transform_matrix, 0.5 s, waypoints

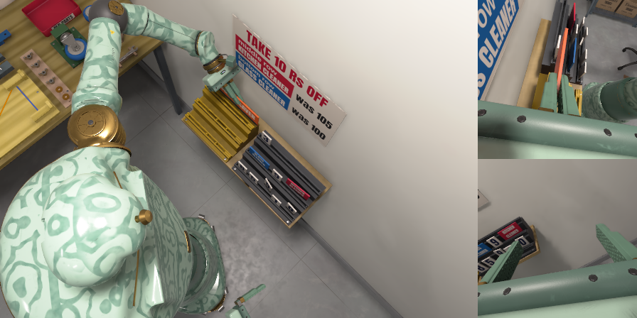R 326 -219 220, 90 32 -29, 28 -94 -18, 110. L 381 414 241, 39 -67 -63, -86 -51 1, 4. Base. Camera 250 -129 1373, 7 29 -95, 97 -23 0
right matrix: 0.331 0.277 0.902 0.326 -0.079 -0.944 0.319 -0.219 0.940 -0.177 -0.291 0.220; gripper: 0.110
left matrix: 0.326 -0.862 0.387 0.381 -0.543 -0.506 -0.670 0.414 0.774 0.008 -0.633 0.241; gripper: 0.004
base: 0.000 0.000 0.000

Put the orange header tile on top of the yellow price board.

left matrix: 0.326 -0.863 0.387 0.357 -0.544 -0.506 -0.669 0.456 0.773 0.008 -0.635 0.188; gripper: 0.000
